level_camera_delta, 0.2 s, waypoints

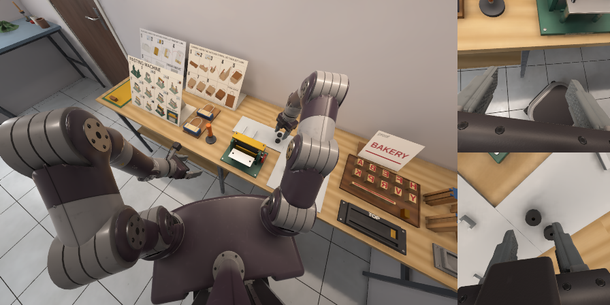R 287 670 514, -1 100 -1, -50 1 86, 50. L -166 621 296, 44 79 43, 71 -1 -70, 94. Base. Camera 752, 0 86 51, 100 0 0

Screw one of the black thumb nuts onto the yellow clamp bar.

R501513501500500500495 L499500500500500500500 B500501501
